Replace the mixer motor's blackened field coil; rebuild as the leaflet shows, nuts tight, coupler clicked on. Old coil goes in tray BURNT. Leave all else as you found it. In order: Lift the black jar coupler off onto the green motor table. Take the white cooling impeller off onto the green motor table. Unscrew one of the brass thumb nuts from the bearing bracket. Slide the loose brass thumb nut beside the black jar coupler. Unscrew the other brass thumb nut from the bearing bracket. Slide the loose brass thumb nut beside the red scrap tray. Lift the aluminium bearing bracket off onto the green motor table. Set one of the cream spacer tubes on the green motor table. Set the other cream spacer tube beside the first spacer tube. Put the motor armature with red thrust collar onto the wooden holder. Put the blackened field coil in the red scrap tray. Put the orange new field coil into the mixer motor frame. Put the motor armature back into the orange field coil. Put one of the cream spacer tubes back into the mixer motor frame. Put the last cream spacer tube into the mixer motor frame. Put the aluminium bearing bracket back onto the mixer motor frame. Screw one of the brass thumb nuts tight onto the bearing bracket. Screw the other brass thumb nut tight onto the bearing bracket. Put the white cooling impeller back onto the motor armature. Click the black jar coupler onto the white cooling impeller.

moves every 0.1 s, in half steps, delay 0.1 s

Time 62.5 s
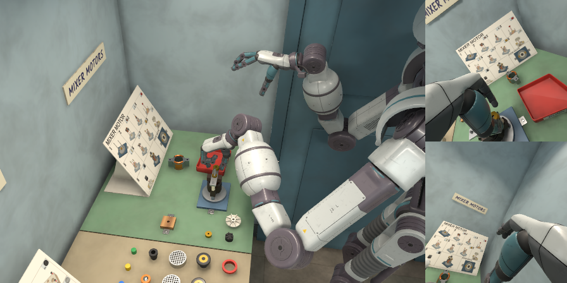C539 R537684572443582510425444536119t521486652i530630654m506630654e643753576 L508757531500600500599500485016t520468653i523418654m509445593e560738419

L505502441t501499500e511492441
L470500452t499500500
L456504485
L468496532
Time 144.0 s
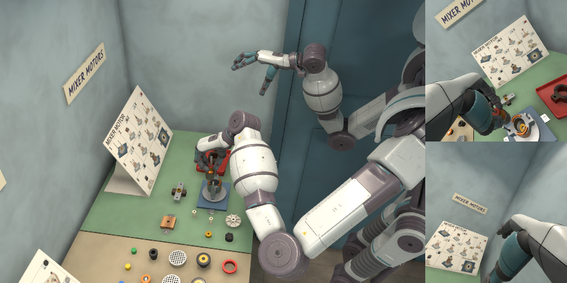C539 R537684572443582510425444536119t521486652i530630654m506630654e643753576 L504744515499600499599500485011t521464653i534432655m509434654e551721401

L525532520
L512530510
L505524504
L500516500
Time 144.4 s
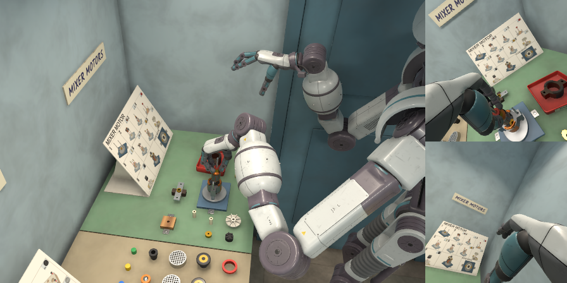C539 R537684572443582510425444536119t521486652i530630654m506630654e643753576 L507750518500600499599500484011t521464653i534432655m509434654e553725403

L500510500t500487497
hold
hold
hold
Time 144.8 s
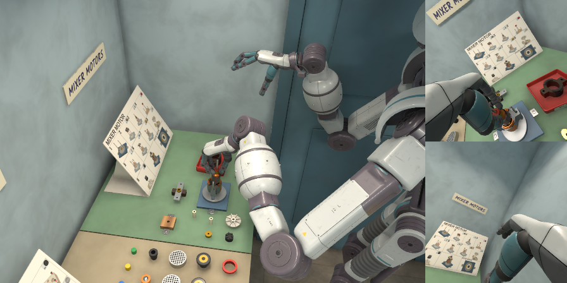C539 R537684572443582510425444536119t521486652i530630654m506630654e643753576 L507752518500600499599500484011t521464653i534432655m509433654e554725403

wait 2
L498498499501500498500
L492500500499498496500
L488500499498498491500
L490500499
